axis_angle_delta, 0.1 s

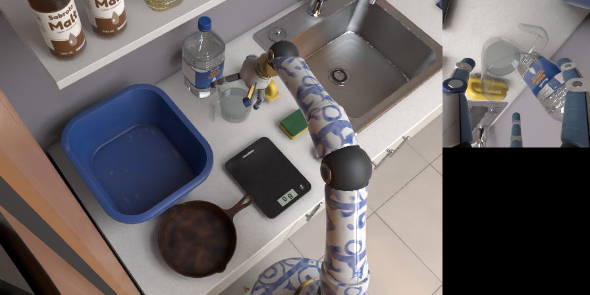R 663 -199 158, 44 4 -90, 89 8 44, 142, tips 0 -82 147, 71 41 147, -71 41 147. Camera 157 349 1188, 32 -32 -89, -62 -78 6

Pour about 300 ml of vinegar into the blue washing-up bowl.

position: 0.8 0.2 -2.5; rotation: -0.25 0.97 0.00 1.5; thumb: 0.0 0.0 0.0; index: 0.0 0.0 0.0; middle: 0.0 0.0 0.0
